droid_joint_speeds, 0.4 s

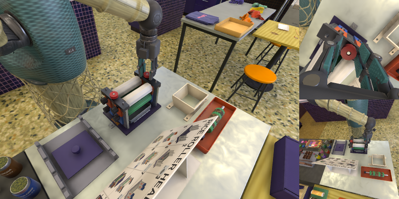R joints 132 18 55 108 -54 -64 151, 649 46 1036, 1 1 -100, 99 12 1, 37. Torso joints 583. Base. Camera 914 -418 1432, -32 60 -73, 86 51 5

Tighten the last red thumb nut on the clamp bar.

[-0.26, 0.14, 0.32, -0.01, -0.25, -0.27, -1.92, 0.67, -0.003, 0.000, 0.000, 0.000]
